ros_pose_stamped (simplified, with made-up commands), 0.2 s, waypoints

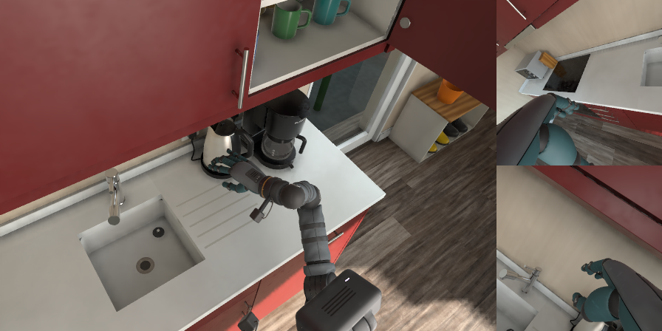R 390 -347 573, 47 -20 -86, 71 -48 51, 51, tips 17 51 120, 22 114 121, 4 118 123, -14 117 118, -36 121 88. L 369 184 666, 0 0 -100, -100 0 0, 96, tips 15 12 123, 21 -106 124, 4 -106 125, -13 -107 122, -28 -104 102. Camera 319 309 1484, 2 -63 -78, -98 -16 10
right_pose: {position: {x: 0.3904, y: -0.3466, z: 0.5730}, orientation: {x: 0.846, y: 0.462, z: 0.165, w: 0.211}}
right_gripper: {position: 0.0505}
right_thumb: {thumb_x: 0.0172, thumb_y: 0.0508, thumb_z: 0.1202}
right_index: {index_x: 0.0219, index_y: 0.1141, index_z: 0.1207}
right_middle: {middle_x: 0.0038, middle_y: 0.1185, middle_z: 0.1234}
right_ring: {ring_x: -0.0137, ring_y: 0.1168, ring_z: 0.1182}
right_little: {little_x: -0.0365, little_y: 0.1212, little_z: 0.0881}
left_pose: {position: {x: 0.3686, y: 0.1839, z: 0.6660}, orientation: {x: 0.708, y: -0.707, z: 0.000, w: 0.000}}
left_gripper: {position: 0.0960}
left_thumb: {thumb_x: 0.0150, thumb_y: 0.0120, thumb_z: 0.1231}
left_index: {index_x: 0.0211, index_y: -0.1056, index_z: 0.1242}
left_middle: {middle_x: 0.0040, middle_y: -0.1062, middle_z: 0.1253}
left_ring: {ring_x: -0.0126, ring_y: -0.1069, ring_z: 0.1215}
left_little: {little_x: -0.0282, little_y: -0.1043, little_z: 0.1022}

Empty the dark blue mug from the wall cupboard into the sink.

right_pose: {position: {x: 0.3596, y: -0.3768, z: 0.5982}, orientation: {x: 0.856, y: 0.411, z: 0.178, w: 0.257}}
right_gripper: {position: 0.0507}
right_thumb: {thumb_x: 0.0175, thumb_y: 0.0507, thumb_z: 0.1195}
right_index: {index_x: 0.0223, index_y: 0.1154, index_z: 0.1202}
right_middle: {middle_x: 0.0039, middle_y: 0.1185, middle_z: 0.1230}
right_ring: {ring_x: -0.0136, ring_y: 0.1167, ring_z: 0.1176}
right_little: {little_x: -0.0368, little_y: 0.1210, little_z: 0.0885}
left_pose: {position: {x: 0.3687, y: 0.1839, z: 0.6660}, orientation: {x: 0.708, y: -0.707, z: 0.001, w: 0.000}}
